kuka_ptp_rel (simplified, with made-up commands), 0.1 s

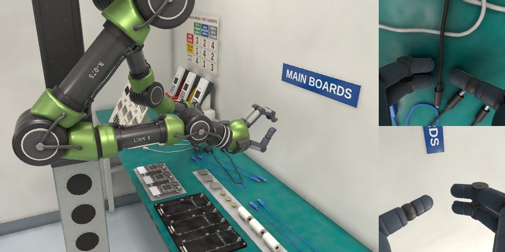R joints 1 -50 142 -1 -31 1, 392 -232 1219, 98 -4 19, -19 1 98, 20, tips 0 -19 129, 12 18 131, -12 19 131. L joints 33 13 56 25 -33 142, 506 469 800, 0 0 -100, 98 21 0, 17, tips 0 17 129, 12 -17 131, -12 -17 131. Torso joints 797. Base. Camera -146 -931 1557, 35 86 -38, 92 -38 0

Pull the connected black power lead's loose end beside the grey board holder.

R: PTP_REL {A1 0.03, A2 0.00, A3 0.00, A4 0.05, A5 0.00, A6 -0.06}
R: GRIP(20.9)
L: GRIP(19.1)
